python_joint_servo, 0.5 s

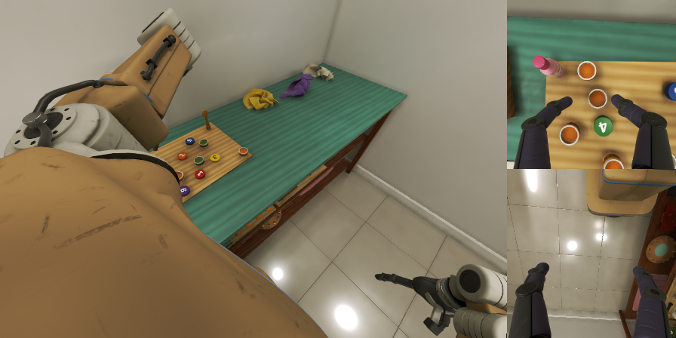R joints 20 -6 -5 83 -16 -103 -67, 407 -199 -24, 0 0 -100, 0 100 0, 126, tips 0 -74 146, 0 74 147. L joints 100 40 113 106 46 -17 -48, 86 708 84, -3 37 -93, 100 7 0, 59, tips 0 38 146, 0 -38 146. Torso joints 535. Base. Head 48 51. Camera 70 59 598, 42 47 -78, 74 -67 0
right.servo_j([0.341, -0.096, -0.089, 1.447, -0.287, -1.791, -1.175])
right.gripper.move(0.126)
right.move_thumb(0.000, -0.074, 0.146)
right.move_index(0.000, 0.074, 0.147)
left.servo_j([1.742, 0.700, 1.967, 1.844, 0.811, -0.300, -0.840])
left.gripper.move(0.059)
left.move_thumb(0.000, 0.038, 0.146)
left.move_index(0.000, -0.038, 0.146)
torso.move(0.535)
base.move(0.000, 0.000, 0.000)
head.move(0.837, 0.890)

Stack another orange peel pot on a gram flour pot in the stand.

right.servo_j([0.342, -0.097, -0.088, 1.447, -0.287, -1.791, -1.176])
left.servo_j([1.696, 0.691, 2.045, 1.806, 0.767, -0.316, -0.804])
left.gripper.move(0.057)
left.move_thumb(0.000, 0.036, 0.146)
left.move_index(0.000, -0.035, 0.146)
head.move(0.836, 0.890)
